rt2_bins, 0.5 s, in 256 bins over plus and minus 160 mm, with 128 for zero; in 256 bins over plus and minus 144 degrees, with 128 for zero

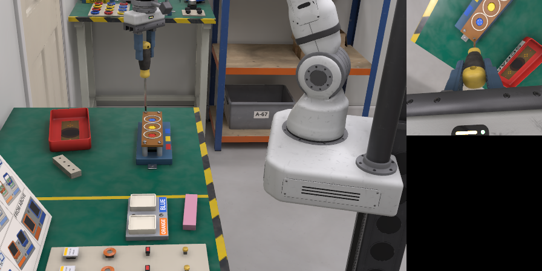R 537 -103 232, 1 0 -100, 49 87 1, 31. Base. Camera 135 1241 691, 15 -88 -45, -98 -19 4

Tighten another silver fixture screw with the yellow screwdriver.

0 129 131 128 127 128 183 254 128 128 128
